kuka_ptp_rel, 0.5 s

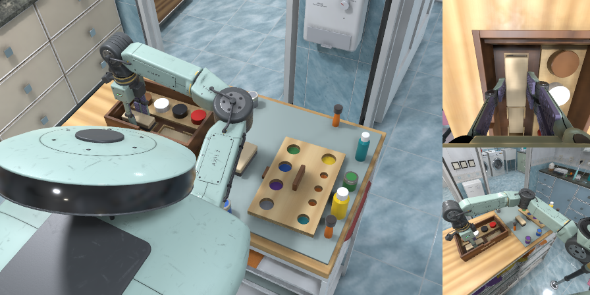R joints -3 102 -83 86 -78 98 -1, 609 407 50, 0 0 -100, 100 2 0, 38. Torso joints 619. Base. Camera -87 -342 997, 55 36 -75, 48 -88 -8

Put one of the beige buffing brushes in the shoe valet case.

PTP_REL {A1 -0.08, A2 -0.01, A3 -0.13, A4 0.03, A5 -0.08, A6 0.01, A7 0.00}
GRIP(51.3)
